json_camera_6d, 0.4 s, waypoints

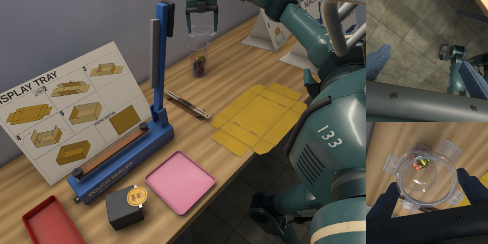R 78 -374 953, 10 70 71, 99 -3 -11, 91. L -71 343 321, 10 70 71, 30 -70 65, 110. Base. Camera 630, -9 -70 -71
{"right": {"position": [0.078, -0.374, 0.953], "rotation": [0.052, -0.712, 0.701, 0.994, -0.034, -0.109], "gripper": 0.091}, "left": {"position": [-0.071, 0.343, 0.321], "rotation": [-0.948, -0.153, 0.279, 0.304, -0.697, 0.650], "gripper": 0.110}, "base": [0.000, 0.000, 0.000]}

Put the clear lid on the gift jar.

{"right": {"position": [0.056, -0.371, 0.953], "rotation": [0.104, -0.713, 0.693, 0.990, 0.010, -0.139], "gripper": 0.078}, "left": {"position": [-0.071, 0.343, 0.321], "rotation": [-0.948, -0.153, 0.279, 0.304, -0.697, 0.649], "gripper": 0.110}, "base": [0.000, 0.000, 0.000]}
